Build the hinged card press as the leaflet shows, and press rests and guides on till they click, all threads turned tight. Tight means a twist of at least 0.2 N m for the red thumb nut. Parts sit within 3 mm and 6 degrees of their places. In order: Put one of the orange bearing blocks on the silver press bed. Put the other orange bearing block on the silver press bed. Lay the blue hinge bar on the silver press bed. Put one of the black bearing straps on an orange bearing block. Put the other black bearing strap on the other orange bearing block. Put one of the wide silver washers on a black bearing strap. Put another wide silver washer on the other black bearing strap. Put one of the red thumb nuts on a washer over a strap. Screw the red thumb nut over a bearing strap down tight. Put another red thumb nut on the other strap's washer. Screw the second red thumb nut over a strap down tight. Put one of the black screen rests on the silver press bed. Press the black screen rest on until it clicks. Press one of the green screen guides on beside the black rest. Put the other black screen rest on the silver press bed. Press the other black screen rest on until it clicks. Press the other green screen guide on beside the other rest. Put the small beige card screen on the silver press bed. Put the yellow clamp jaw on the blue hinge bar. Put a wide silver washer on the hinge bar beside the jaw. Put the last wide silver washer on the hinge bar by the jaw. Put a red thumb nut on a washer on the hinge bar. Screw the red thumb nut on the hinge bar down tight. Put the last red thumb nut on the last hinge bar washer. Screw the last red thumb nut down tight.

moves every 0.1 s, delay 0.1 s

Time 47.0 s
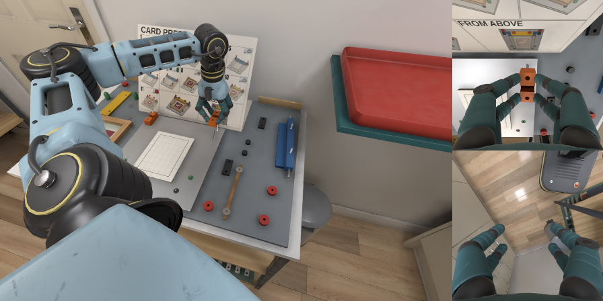C550 R608594221500600500423500564070t519457631i519543631m481543631r481457631e596551146 L491605375500600500596500471016t519516629i519483630m481483630r481516630e426550335 E547550

hold
hold
L500500499
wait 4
L499502499500499501500
L500504498501499503500
L500506498501498503500
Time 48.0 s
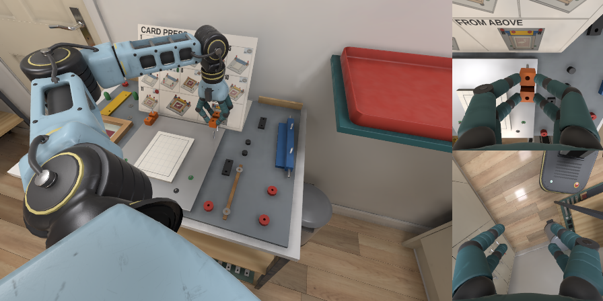C550 R608594221500600500423500564070t519457631i519543631m481543631r481457631e596551146 L491606375500600500596500471016t519516629i519483630m481483630r481516630e426550335 E547550

L500507498
L500507499
L499507499
L499507499
L499507499
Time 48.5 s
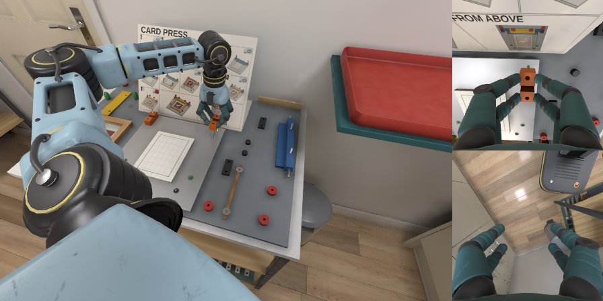C550 R608594221500600500423500564070t519457631i519543631m481543631r481457631e596551146 L491609375497600501596503473016t519516629i519483630m481483630r481516630e427550336 E547550

L500507499
L500507499t500468482i500548458
L500507499
L499507499
L499507499
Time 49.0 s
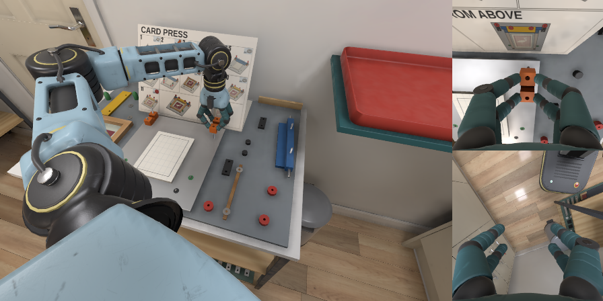C550 R608594221500600500423500564070t519457631i519543631m481543631r481457631e596551146 L491612375497600500596503473016t519516629i519484630m481483630r481516630e427550336 E547550

L499507499
L500507499
L500507499t500469482i500547459m500546461r500454462
L500507499
L499507499
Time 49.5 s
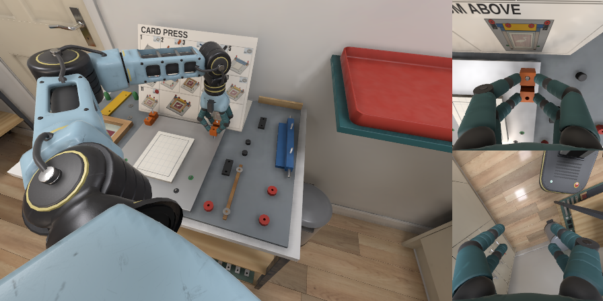C550 R608594221500600500423500564070t519457631i519543631m481543631r481457631e596551146 L491615375497600501596503473016t519516629i519484630m481483630r481516630e427551336 E547550

L499507500
L499507500i500548458m500547460r500454461
L499508499
L499508499
L500506499
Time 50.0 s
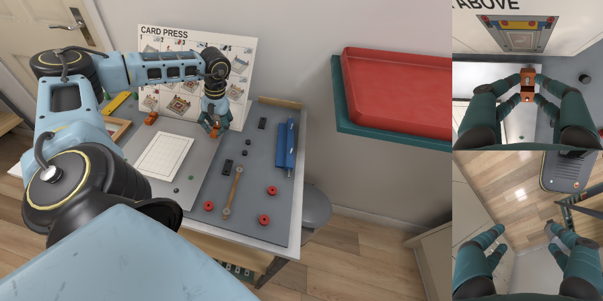C550 R608594221500600500423500564070t519457631i519543631m481543631r481457631e596551146 L491618375497600501596503473016t519516629i519484630m481483630r481516630e428551336 E547550

hold
L500501499
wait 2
L499498499t500483493i500530484m500529485r500472485
L499496499t500501500i500501500m500501500r500501500
L499492499t500502500i500498500m500498500r500502500
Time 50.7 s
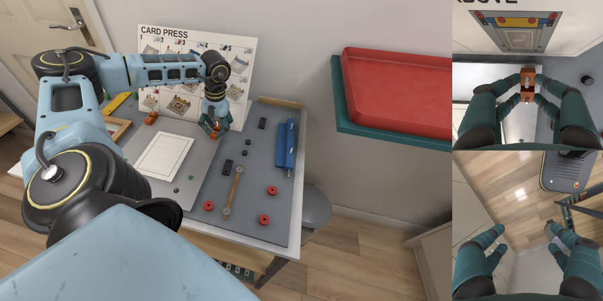C550 R608594221500600500423500564070t519457631i519543631m481543631r481457631e596551146 L491620375497600501596503473017t519517629i519483630m481483630r481517630e428551337 E547550

L501487499t500503500i500496500m500496500r500503500
L506478498t500507500i500492500m500492500r500507500
L513470497t500509501i500491500m500492500r500509500
L530468494500499500500t500505501i500494500m500494500r500506500e520488510
L545471491t500502501m500498500e533483516
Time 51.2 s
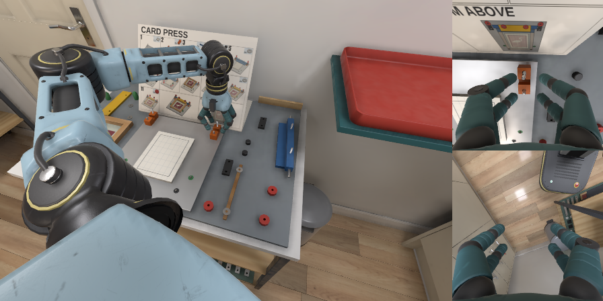C550 R608594221500600500423500564070t519457631i519543631m481543631r481457631e596551146 L495611374497600501596503473037t519527630i519473631m481474631r481526631e430550337 E547550

L559480489500498499500
L565489488
L568495487500498498500
L569498486
L569499485500498498500
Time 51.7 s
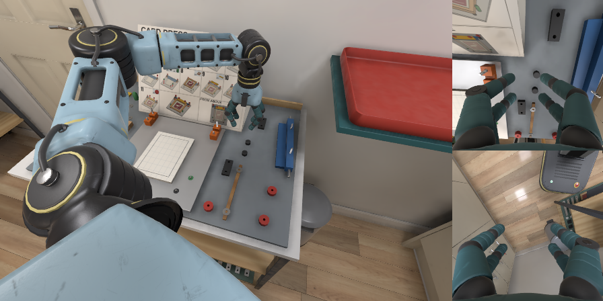C550 R608594221500600500423500564070t519457631i519543631m481543631r481457631e595551146 L517607371498600500597502475037t519527631i519473631m481473631r481527631e444545343 E547550

L570500485e564492505
L569502486500498498500
L566506487500498498500
L556512489
L542518491
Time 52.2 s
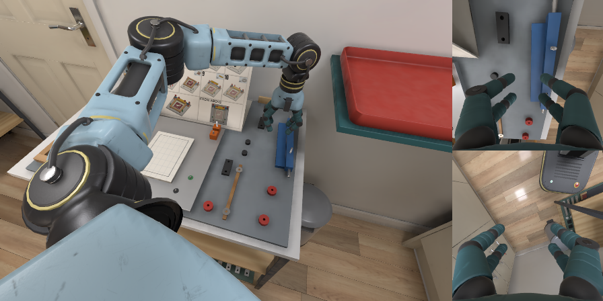C550 R608594221500600500423500564070t519457631i519543631m481543631r481457631e595551146 L544607365499600500597501478037t519527631i519473631m481473631r481527631e469542345 E547550

L525520494
L512518497
L503513499
L500509500
L499506500
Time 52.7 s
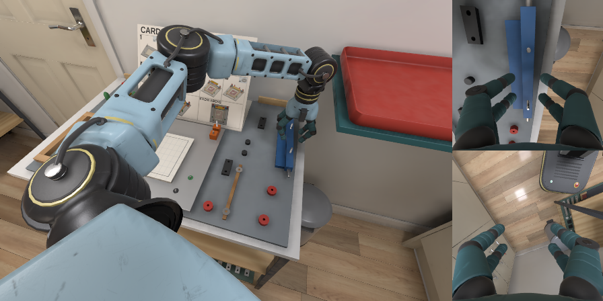C550 R608594221500600500423500564070t519457631i519543631m481543631r481457631e595551146 L553614364500600500598500478037t519527631i519473631m481473631r481527631e480545344 E547550

L499504500
hold
L499501500
hold
hold
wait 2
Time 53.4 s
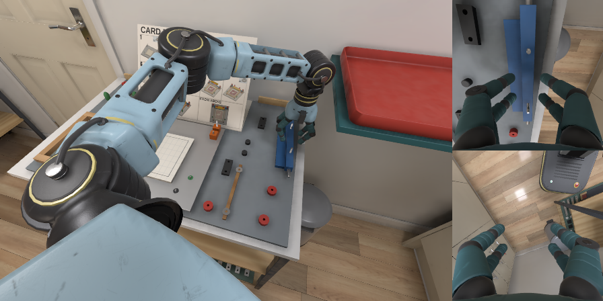C550 R608594221500600500423500564070t519457631i519543631m481543631r481457631e595551146 L553615364500600500598500478037t519527631i519473631m481473631r481527631e480546344 E547550

hold
L498500500
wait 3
L499508501500499500500
L500517502
L500521502
L499519502
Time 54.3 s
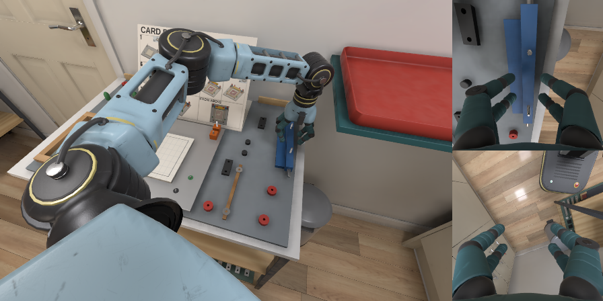C550 R608594221500600500423500564070t519457631i519543631m481543631r481457631e595551146 L553618364500600500598500479037t519527631i519473631m481473631r481527631e480547344 E547550

L499512500
hold
hold
hold
L499500500
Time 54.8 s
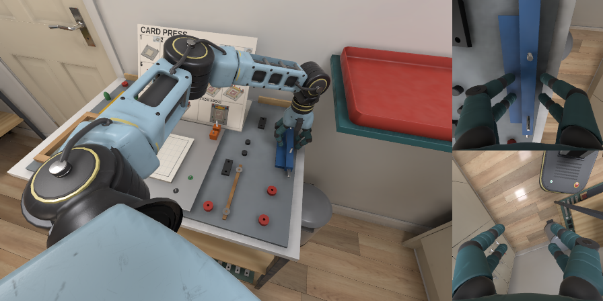C550 R608594221500600500423500564070t519457631i519543631m481543631r481457631e595551146 L553623365500600500598500479037t519527631i519473631m481473631r481527631e481549344 E547550

hold
Lt500494500i500506500m500506500r500495500
Lt500488500i500512500m500512500r500489500
Lt500489500m500512500r500489500
Lt500496499i500507499m500507499r500494499
Lt500482491i500527486m500526486r500474487
Lt500470481i500543468m500543468r500457469
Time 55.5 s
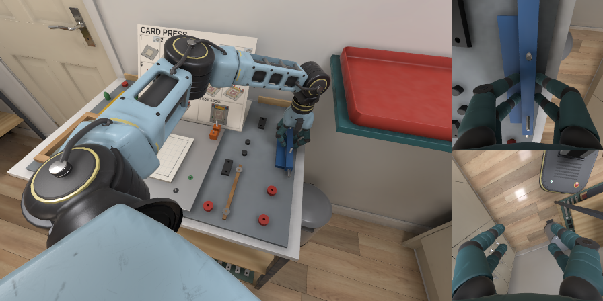C550 R608594221500600500423500564070t519457631i519543631m481543631r481457631e595551146 L553623365500600500598500479017t519517630i519484630m481484630r481517630e481549344 E547550

L498499500t500466476i500547459m500546459r500453459
L498494500t500466476i500546458m500546458r500453458
L498487500i500547458m500546458
L497475499t499467478
L495462498500499500500i500547457
